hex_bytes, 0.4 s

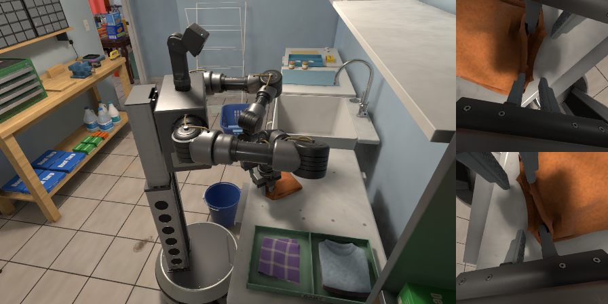R 134 829 850, 6 99 11, 92 -10 39, 25. L 100 830 931, 20 95 -22, -92 10 -39, 25. Base. Camera 1713, -3 58 81, 100 4 0

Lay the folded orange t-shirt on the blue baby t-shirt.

82780661E9087DF816C548688006347157987BCC50800800800
